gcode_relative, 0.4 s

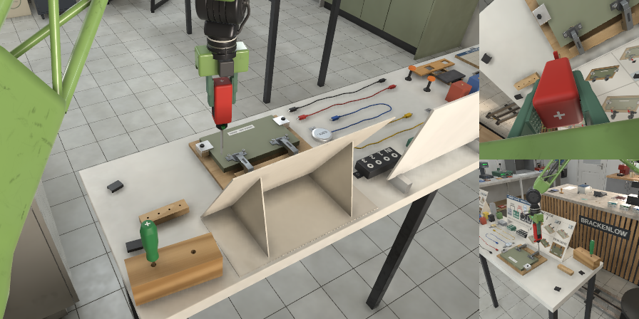R 953 -104 246, -1 0 -100, 40 -92 0, 41. Base. Camera 154 -231 776, 75 7 -66, 13 -99 3

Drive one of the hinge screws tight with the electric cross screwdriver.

G91 G1 X41.4 Y-10.7 Z-24.7 A0.0 B0.0 C-0.5 S29.5
